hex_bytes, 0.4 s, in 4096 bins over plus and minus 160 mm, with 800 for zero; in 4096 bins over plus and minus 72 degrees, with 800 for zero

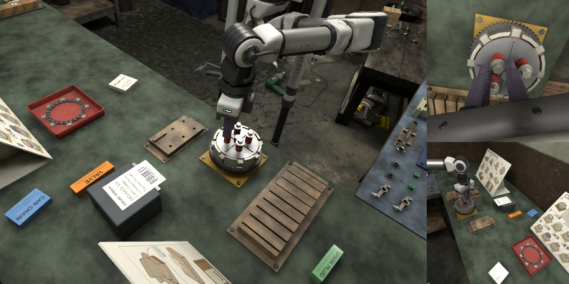R 73 490 489, 0 100 0, 30 0 95, 21. Base. Camera 610, 5 74 67, 100 -7 0

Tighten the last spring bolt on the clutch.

8008008057FF7FE27CCFB800800800
